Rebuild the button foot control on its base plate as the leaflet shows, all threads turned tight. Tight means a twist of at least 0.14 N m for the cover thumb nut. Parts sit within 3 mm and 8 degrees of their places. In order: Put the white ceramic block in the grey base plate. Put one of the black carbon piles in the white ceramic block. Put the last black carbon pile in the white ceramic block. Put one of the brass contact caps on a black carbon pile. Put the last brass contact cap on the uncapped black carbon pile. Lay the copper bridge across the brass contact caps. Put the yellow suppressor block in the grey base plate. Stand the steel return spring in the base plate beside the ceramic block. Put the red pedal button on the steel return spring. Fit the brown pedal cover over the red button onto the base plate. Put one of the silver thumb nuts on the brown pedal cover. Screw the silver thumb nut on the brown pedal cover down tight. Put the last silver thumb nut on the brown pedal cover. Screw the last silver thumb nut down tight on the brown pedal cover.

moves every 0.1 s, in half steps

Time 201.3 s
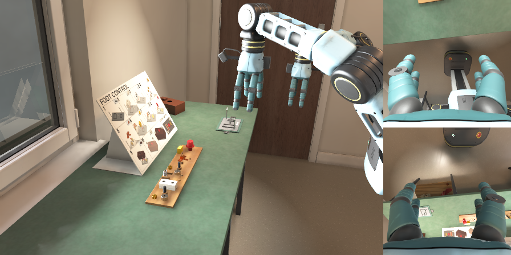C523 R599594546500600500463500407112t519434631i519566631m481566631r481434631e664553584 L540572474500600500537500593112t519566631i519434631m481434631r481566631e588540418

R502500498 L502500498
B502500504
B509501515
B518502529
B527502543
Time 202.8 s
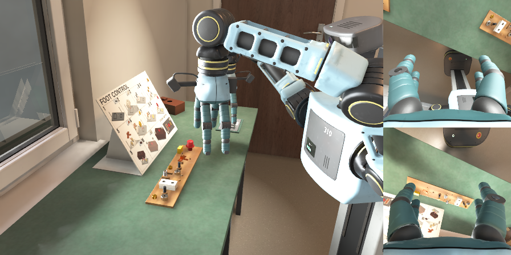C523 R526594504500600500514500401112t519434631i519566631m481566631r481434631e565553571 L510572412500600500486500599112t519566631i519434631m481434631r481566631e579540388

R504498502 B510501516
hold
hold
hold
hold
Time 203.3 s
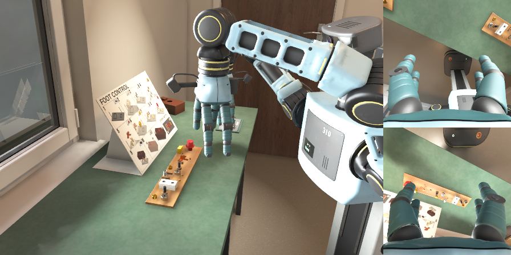C523 R524594502500600500516500401112t519434631i519566631m481566631r481434631e560553568 L510572411500600500484500599112t519566631i519434631m481434631r481566631e579540386

hold
hold
hold
hold
R502494500 L502496500
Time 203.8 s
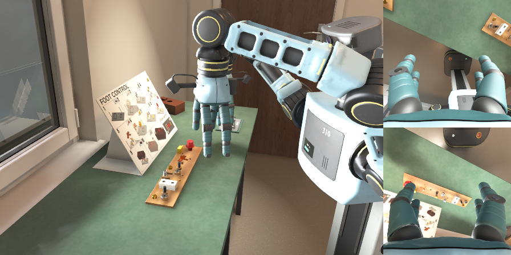C523 R524594502500600500515500401112t519434631i519566631m481566631r481434631e560553568 L510572410500600500484500599112t519566631i519434631m481434631r481566631e579540386

R502484500e498486498 L502484500e498486502
R502470500e498470498 L502470500e498470500
R502454500e498454498 L502452500e498456500
R502440500e500446496 L504440500e496450504
R502438500e500446496 L502438500e494450506
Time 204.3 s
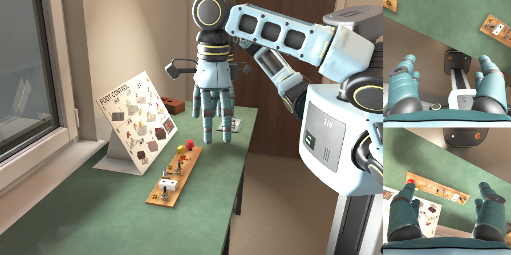C523 R524585502500600500515500401112t519434631i519566631m481566631r481434631e560546568 L510563410500600500484500599112t519566631i519434631m481434631r481566631e579534387

R502442500e500448498 L502442500e496450504
R502448500e498450498 L502448500e496450502
R502450500e498450498 L502450500e498450500
R502448500e498448498 L502448498e498450500
R502446500e498448498 L502446498e498450500
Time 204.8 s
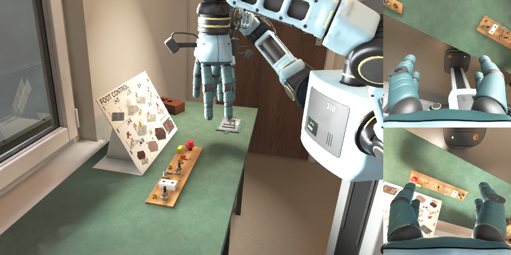C523 R524573502500600500515500401112t519434631i519566631m481566631r481434631e560535568 L510552410500600500484500599112t519566631i519434631m481434631r481566631e579522387

R502448500e498448498 L504448500e498450500
R502450500e498450498 L504450500e498450500
R502452500e498450498 L502452500e498450500
R502458500e498452500 L502458500e500450498
R502472500e498462500 L502472500e500462496
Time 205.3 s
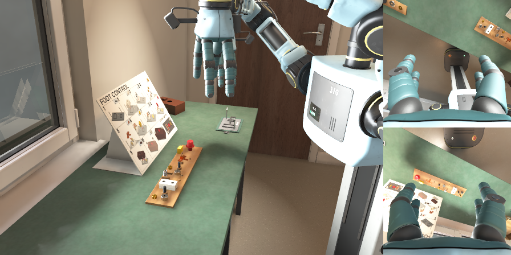C523 R524563502500600500516500401112t519434631i519566631m481566631r481434631e560523568 L510541410500600500485500599112t519566631i519434631m481434631r481566631e579511387

Re498480500
hold
hold
hold
R502498500500496500500t500511500i500490500m500490500r500510500 L517498487e509504479
R500502500500488500500t500512500i500488500m500488500r500512500 L531498476e516508463
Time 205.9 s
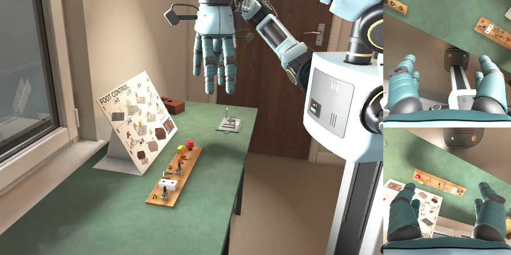C523 R524562502500600500516500401112t519436631i519564631m481564631r481436631e560521568 L510541410500600500485500599112t519566631i519434631m481434631r481566631e579509386

R494508500500476500500t500511500i500489500m500489500r500511500 L529498476
R490514501500464500500t500510499i500490499m500490499r500510499 L517498485
R482522505500450500500t500504500i500497500m500497500r500503500
R476528507500436500500t500507500i500489501m500489501r500511501
R473534510500420500500t500504500i500496500m500496500r500504500
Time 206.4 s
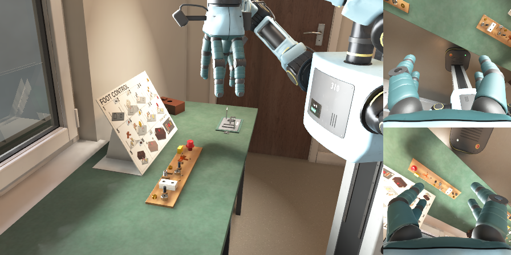C523 R521566503501600500544500410084t519451631i519551632m481551632r481449632e557524569 L513541407500600500484500599112t519566631i519434631m481434631r481566631e582510381

R468540508500408502500
R465544510500396502500t500504500i500496500m500496500r500504500e478530503
R461548510500388502500t500514500i500480499m500480499r500520499e478530501
R459550511500384502500t500505500i500494500m500494500r500506500e478530501
R459550511500384502500t500497500i500503499m500503499r500497499e478532501
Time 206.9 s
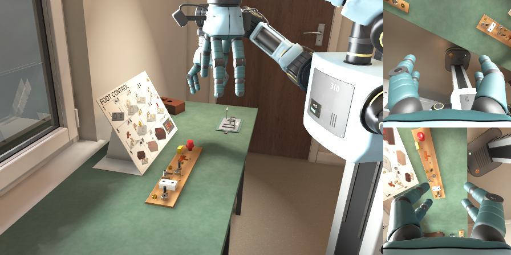C523 R512576505501600500595500468057t519463631i519536632m481536632r481464632e552531570 L514541407500600500484500599112t519566631i519434631m481434631r481566631e582510381

R461550510500384502500e478532499
R461548510500386500500e480530499
R463546510500392500500e482528497
R465544510500400500500t500499500e484526497
R470540508500408502500e486524497
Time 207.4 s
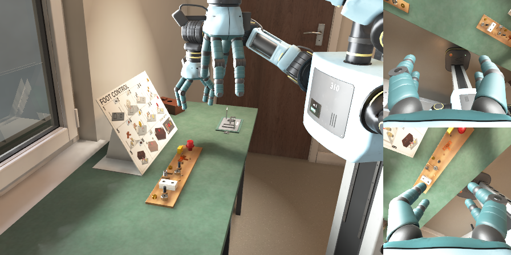C523 R503587507501600500587499549075t519455631i519545631m481546631r481454631e548537569 L513541407500600500484500599112t519566631i519434631m481434631r481566631e582510381

R472536508498416502500e486522497
R476530505498424502500e488518497
R478526507500434502500
R482524505500442502500
R484520505500452500500
